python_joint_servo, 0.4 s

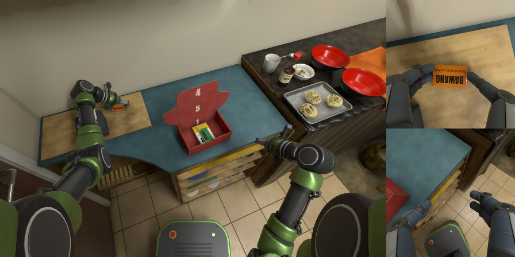R joints 28 -15 140 42 -95 89, 432 -313 133, 49 -21 -85, -39 -92 0, 73, tips 0 -46 146, 12 44 147, -12 44 146. L joints 23 36 58 42 -86 64, 728 405 26, 40 9 -91, 10 -99 -6, 62, tips 0 39 142, 12 -37 143, -12 -43 144. Torso joints 645. Base. Head 0 57. Camera 103 1 778, 54 0 -84, 0 -100 0
right.servo_j([0.481, -0.263, 2.450, 0.739, -1.656, 1.559])
right.gripper.move(0.073)
right.move_thumb(0.000, -0.046, 0.146)
right.move_index(0.012, 0.044, 0.147)
right.move_middle(-0.012, 0.044, 0.146)
left.servo_j([0.402, 0.631, 1.015, 0.734, -1.502, 1.111])
left.gripper.move(0.062)
left.move_thumb(0.000, 0.039, 0.142)
left.move_index(0.012, -0.037, 0.143)
left.move_middle(-0.012, -0.043, 0.144)
torso.move(0.645)
base.move(0.000, 0.000, 0.000)
head.move(-0.001, 1.000)

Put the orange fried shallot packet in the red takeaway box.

right.gripper.move(0.074)
right.move_thumb(0.000, -0.046, 0.145)
right.move_index(0.012, 0.045, 0.147)
right.move_middle(-0.012, 0.045, 0.146)
left.servo_j([0.383, 0.630, 1.084, 0.723, -1.502, 1.241])
left.gripper.move(0.061)
left.move_thumb(0.000, 0.038, 0.137)
left.move_index(0.012, -0.036, 0.135)
left.move_middle(-0.012, -0.036, 0.135)
